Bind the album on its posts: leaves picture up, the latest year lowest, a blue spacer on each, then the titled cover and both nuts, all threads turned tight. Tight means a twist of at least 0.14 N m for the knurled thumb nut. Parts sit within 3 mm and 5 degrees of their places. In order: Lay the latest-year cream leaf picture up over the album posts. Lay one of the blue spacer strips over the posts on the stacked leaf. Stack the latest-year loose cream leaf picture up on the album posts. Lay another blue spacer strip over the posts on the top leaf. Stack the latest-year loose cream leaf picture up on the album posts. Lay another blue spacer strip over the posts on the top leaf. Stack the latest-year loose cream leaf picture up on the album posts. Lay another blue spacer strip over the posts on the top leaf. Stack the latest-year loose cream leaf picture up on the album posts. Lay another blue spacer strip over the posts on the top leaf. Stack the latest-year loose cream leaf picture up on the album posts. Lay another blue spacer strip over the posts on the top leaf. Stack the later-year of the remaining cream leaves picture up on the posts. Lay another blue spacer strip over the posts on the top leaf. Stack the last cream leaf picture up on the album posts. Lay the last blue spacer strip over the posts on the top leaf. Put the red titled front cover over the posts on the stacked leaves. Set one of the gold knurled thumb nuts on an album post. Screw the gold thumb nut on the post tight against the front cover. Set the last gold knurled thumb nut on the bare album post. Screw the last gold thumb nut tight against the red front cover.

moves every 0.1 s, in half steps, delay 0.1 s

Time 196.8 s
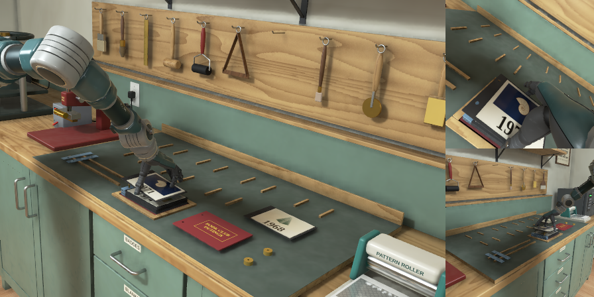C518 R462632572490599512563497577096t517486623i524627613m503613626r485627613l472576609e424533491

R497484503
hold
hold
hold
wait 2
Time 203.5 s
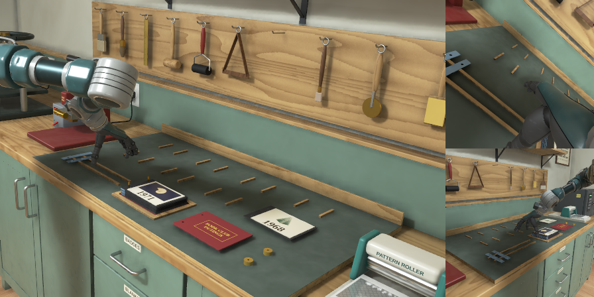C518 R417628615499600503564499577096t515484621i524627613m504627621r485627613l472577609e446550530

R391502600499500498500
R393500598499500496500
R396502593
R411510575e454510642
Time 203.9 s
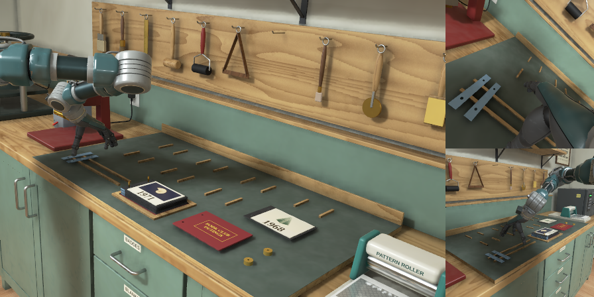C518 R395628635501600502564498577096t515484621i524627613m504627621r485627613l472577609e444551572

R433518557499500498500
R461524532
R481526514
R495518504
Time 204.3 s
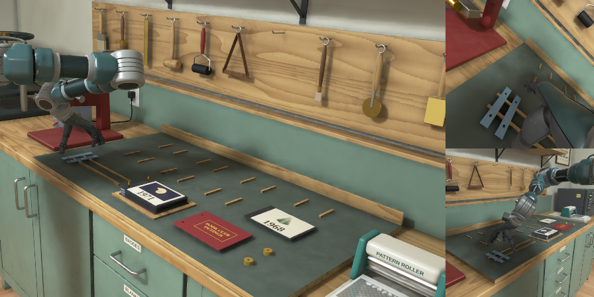C518 R386632643502600501565498576096t515484621i524627613m504627621r485627613l472577609e437553586

R496512499
hold
hold
hold
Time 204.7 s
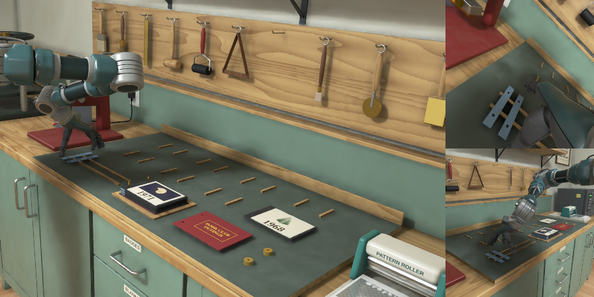C518 R386634644501600502564498576096t515484621i524627613m504627621r485627613l472577609e437555587

hold
hold
hold
R499498496
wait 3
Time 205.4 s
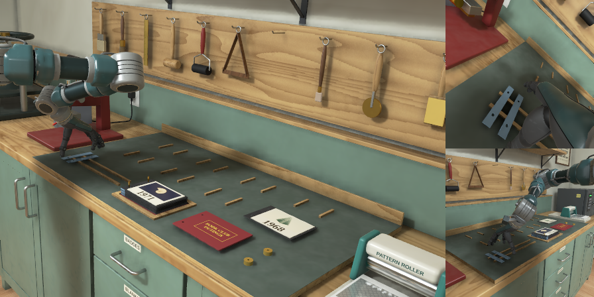C518 R386634643501600502564498576096t515483621i524627613m504627621r485627613l472577609e437555587

Rt500496498
Rt500504502
hold
hold
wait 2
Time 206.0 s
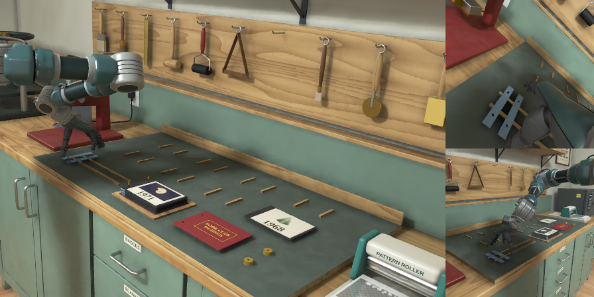C518 R386634643501600502564498576096t515488623i524627613m504627621r485627613l472577609e437555587

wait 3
R499512504
R500526508500502500500
R500532506
R499528502
R498522499
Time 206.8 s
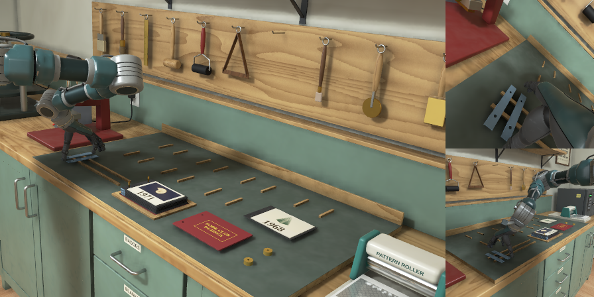C518 R386639645501600501565498576096t515488623i524627613m504627621r485627613l472577609e436558588

R498516499
R498508499
hold
hold
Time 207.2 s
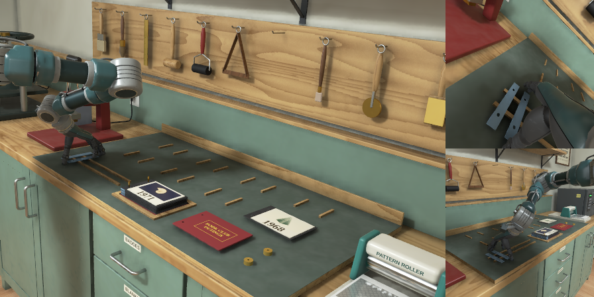C518 R386642645501600501565498576096t515488623i524627613m504627621r485627613l472577609e435560588

hold
Rm500494503
hold
Rm500494502
Rm500494502
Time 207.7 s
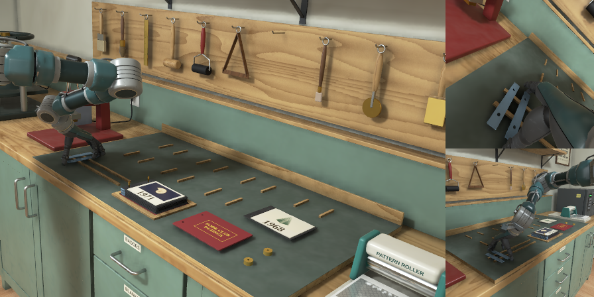C518 R386642645501600501565498576096t515488623i524627613m504621624r485627613l472577609e435560588

Rm500494502
Rm500494502
Rm500495501
Rt501502501m499494501
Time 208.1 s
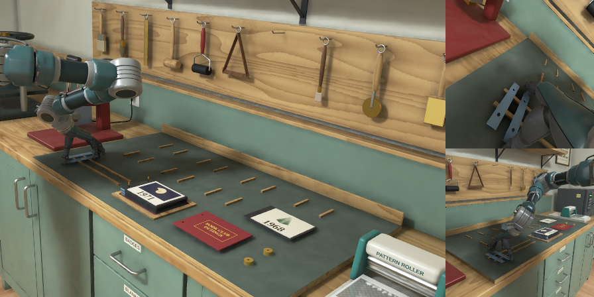C518 R386642645501600501565498576096t515487623i524627613m504615626r485627613l472577609e435560589

Rm499494502
Rt501504501m499494501
Rt500505501m500494501
Rt500506502
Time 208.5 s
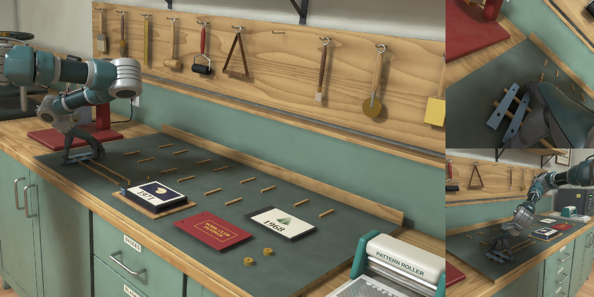C518 R386642645501600501565498576096t516487622i524627613m503613626r485627613l472577609e435560589

Rt499510503
R498502499
R498506499e499498502
hold
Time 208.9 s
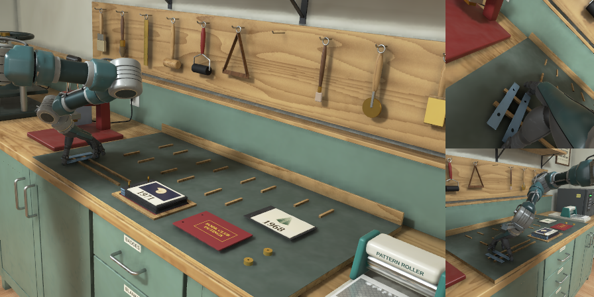C518 R386642645501600502565498576096t516488623i524627613m503614625r485627613l472577609e435560588

R498502499t499499499
R498490499t499496498
R499476498t499496498
R501454498t499502501
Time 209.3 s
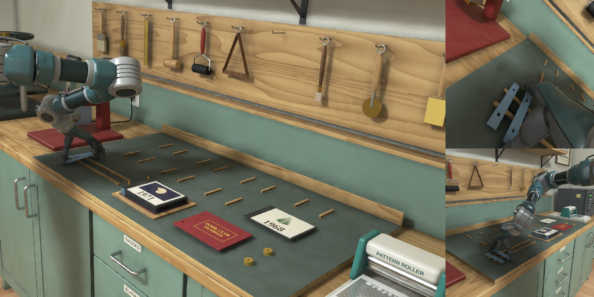C518 R386641645501600501565498576096t515485622i524627613m503610626r485627613l472577609e435559589

R503442495t500510503m500497501
R509444487m500496500e516464477
R512458484t500511503m500496501e517472472
R509476489t500511503
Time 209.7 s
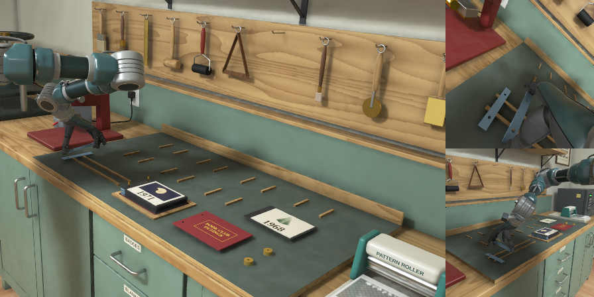C518 R388630643501600502565498576096t515489623i524627613m503610626r485627613l472577609e438552584

Rt500511503
hold
hold
hold
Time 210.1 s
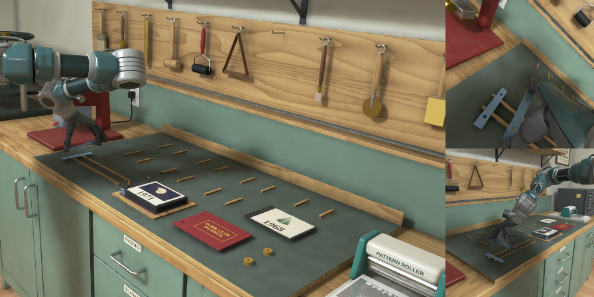C518 R389629643501600501565498576096t516491624i524627613m503612626r485627613l472577609e439552583

R510486485
R527476469501500502500
R553478447499500504500
R575490426497498505500
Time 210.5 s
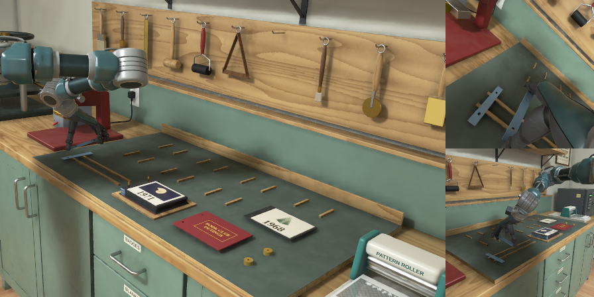C518 R393626639500600502565499576096t516491624i524627613m503612626r485627613l472577609e441551578

R589496412497498505500
R596498406497498505500
R598500405497498505500
R599500403497500505500
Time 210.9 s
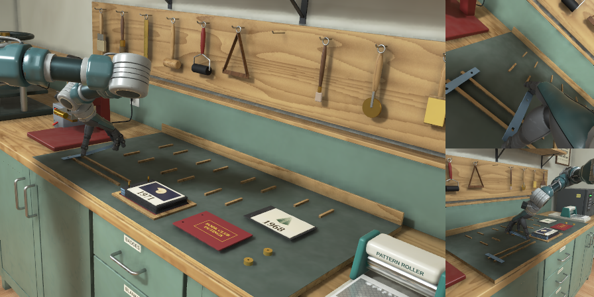C518 R411626621496600499564503577096t516491624i524627613m503612626r485627613l472577609e447550546

R599500403497500505500e445512310
R601500404499500504500e432510328
R598500407499498504500e426506359
R593500411497498505500
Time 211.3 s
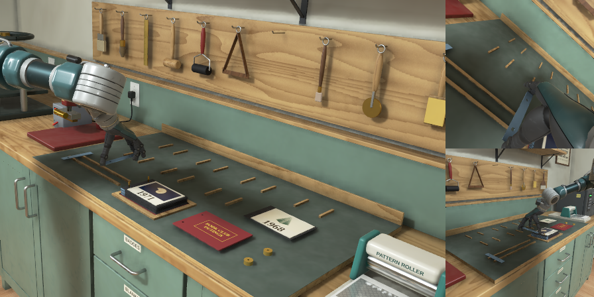C518 R434626599492600498563507577096t516491624i524627613m503612626r485627613l472577609e434551502

R577502428
R559502445499500502500
R539506464
R523508479498500501500
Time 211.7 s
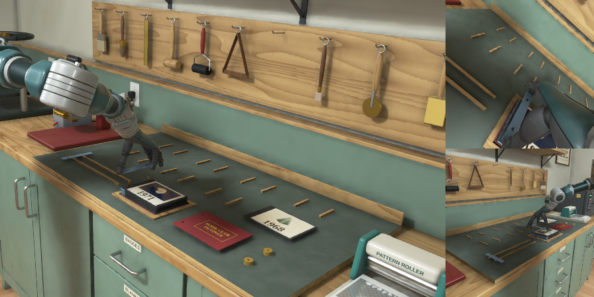C518 R446626587489599498562509578096t516491624i524627613m503612626r485627613l472577609e427549492

R509508489e496502495
R503506497
hold
R496502501
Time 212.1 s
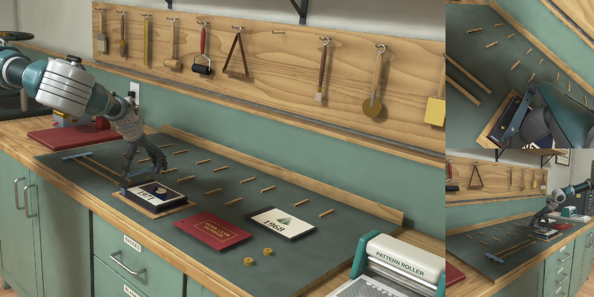C518 R449628584489599497562509578096t516491624i524627613m503612626r485627613l472577609e425548490

hold
hold
R498498501500498500500
hold
R495506504
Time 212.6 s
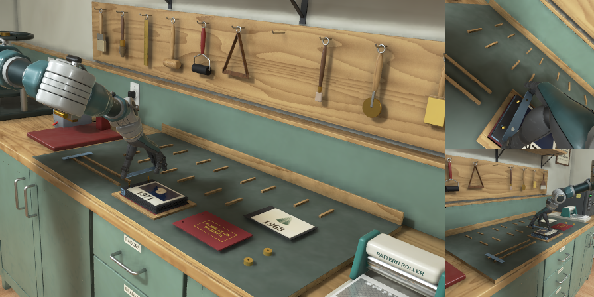C518 R449628584489599497562509578096t516491624i524627613m503612626r485627613l472577609e426548490

R488516508501500502500
R486522508501498502500
R490522507
R493520504
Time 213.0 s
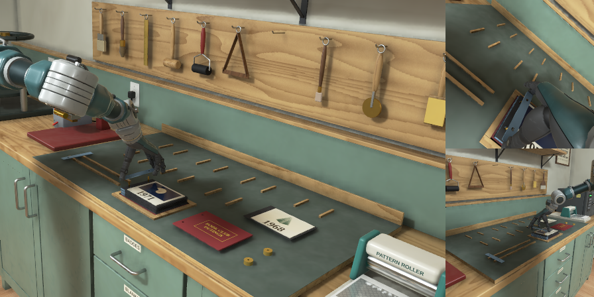C518 R447631586488599497561510579096t516491624i524627613m503612626r485627613l472577609e427549492

R497514503
R500508500
R502506499
R501506498
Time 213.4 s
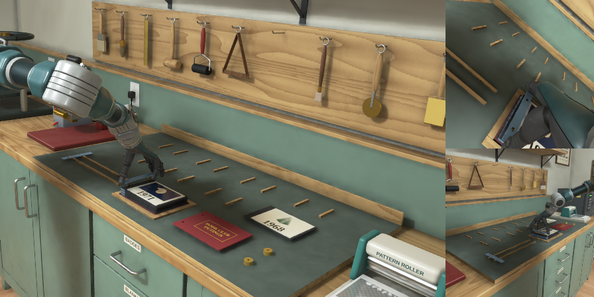C518 R447634586488599497561510579096t516491624i524627613m503612626r485627613l472577609e428549493

R499508498
R498514499501500502500t499498500
R496526499t500494498
R495530497m500498501
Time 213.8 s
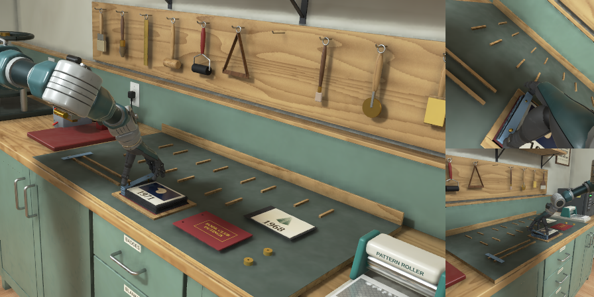C518 R447635586489599498561508579096t515496625i524627613m503610626r485627613l472577609e428549493

Rt500497499
Rt500500501
Rt500504501
Rt500506502
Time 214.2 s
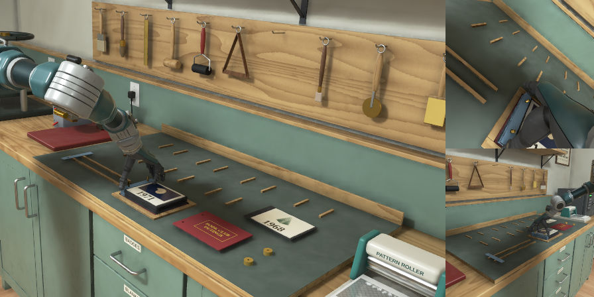C518 R447638586489599498561508579096t515488623i524627613m503612626r485627612l473576609e429550494

Rt500507502m500506498
Rt500509502m500506498
Rt499508502m500506498
R498506501m500506498
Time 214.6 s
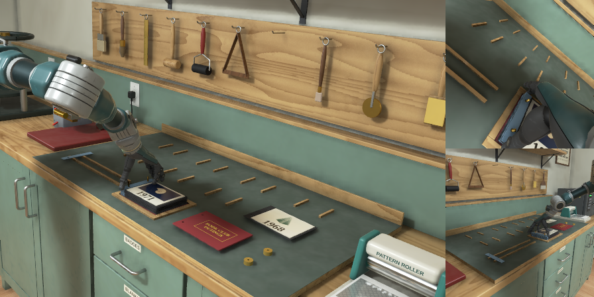C518 R447638586488599497561509579096t516491624i524627613m503618624r485627612l472578609e429550494

hold
Rt499503501m500503499
Rt498499500m500502500l500499500
Rt498496499
Rt498495498m500502500
Rt499496498
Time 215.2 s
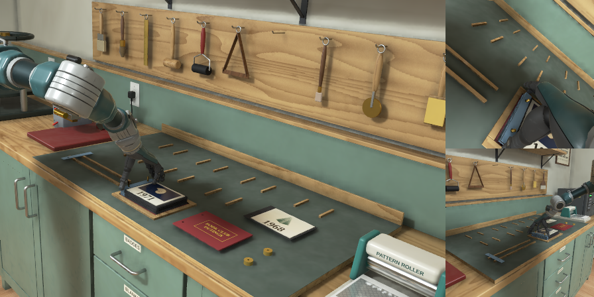C518 R447638586489599497561509579096t514487623i524627613m503624622r485627612l473577609e429550495

Rt501500500
Rt502503501
Rt502505502
R496496499t501503501
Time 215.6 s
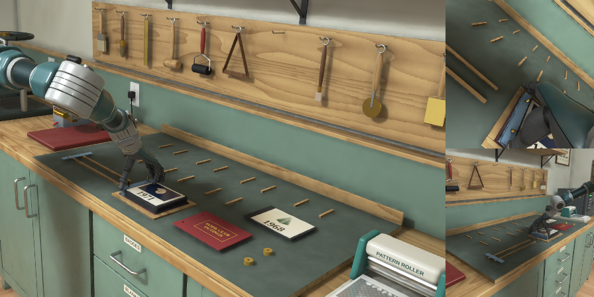C518 R447638586489599498561509579096t514486622i524627613m503625622r485627612l473577609e429550494

R495480497t500503501e490500488
R496454499t500501500
R496430501500500500500t500501500m501501499
R498428501
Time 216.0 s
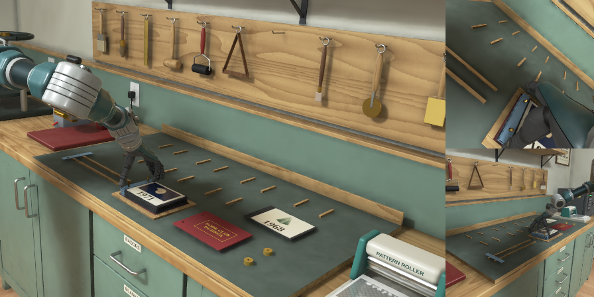C518 R447634586488599497561509579096t515490623i524627613m503625622r485627612l473577609e427550492

R501442502t500501501
R501464502m500501499
R499484502t500500501
Rt500497499
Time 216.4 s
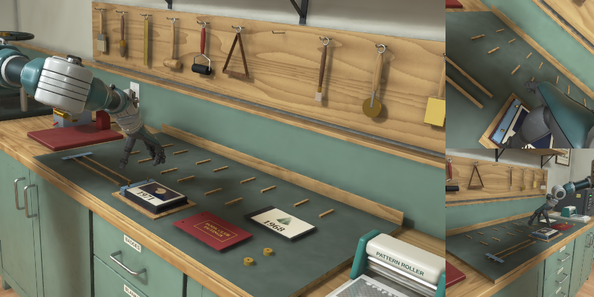C518 R447622586488599497561510579096t515490624i524627613m504626621r485627612l473577609e425547489

hold
hold
hold
hold
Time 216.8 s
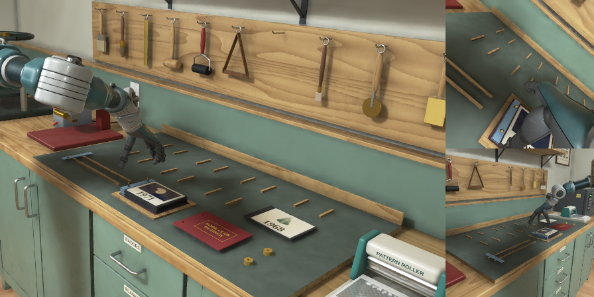C518 R447621586488599497561510579096t515487623i524627613m504627621r485627612l473577609e425547489

R499500502t500501500
hold
hold
Rt500502501
hold
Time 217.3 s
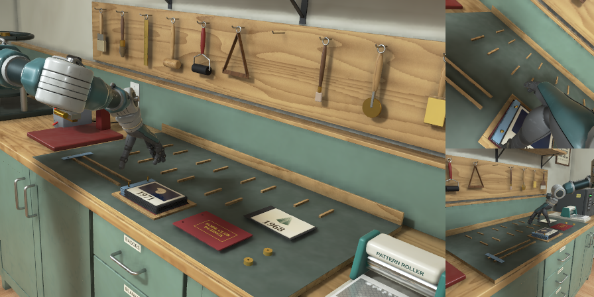C518 R447621586488599497561510579096t515489623i524627613m504627621r485627612l473577609e425547490

Rt500501500 B499499500
Rt500498499 B496495500
Rt500498499 B490488501
Rt500501500 B482479501
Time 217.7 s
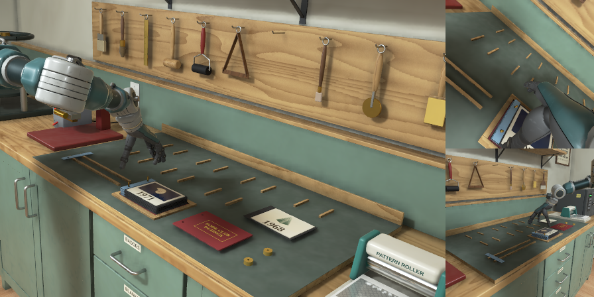C518 R448621585488599497560510579096t515489623i524627613m504627621r485627612l473577609e426547488

Rt500502501 B474470501
Rt500503501 B467462501
Rt500501500 B463457501
Rt500499500 B460454502
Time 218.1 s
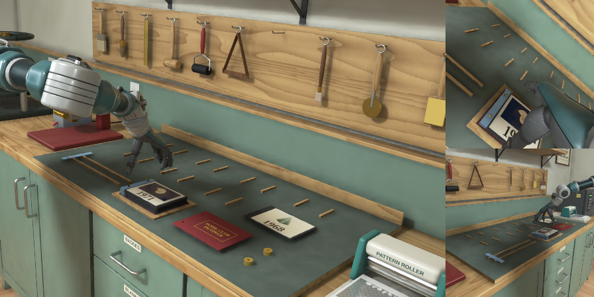C518 R457622572488599497560510579096t515491624i524627613m504627621r485627612l473577609e437547472

Rt500499500 B459453502
R495498504 B459453502
Rt500498499 B462456501
B465460501
